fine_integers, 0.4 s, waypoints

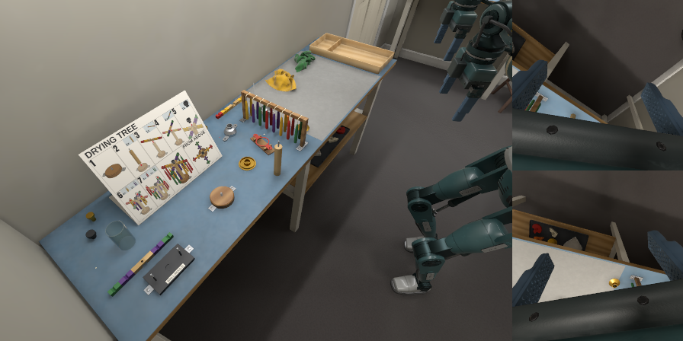R 353 -218 402, 0 0 -100, 0 100 0, 110. L 407 78 398, 0 0 -100, 0 100 0, 110. Base. Camera 806 755 851, 12 -63 -76, -99 -16 -3
35343,-21845,40209,-3,31392,1,11000,40733,7824,39791,-5,31391,-3,11000,0,0,0

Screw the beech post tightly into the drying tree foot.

35504,-21802,40171,-2,31417,-4,11000,40895,7873,39733,-8,31416,-10,11000,9988,-181,943
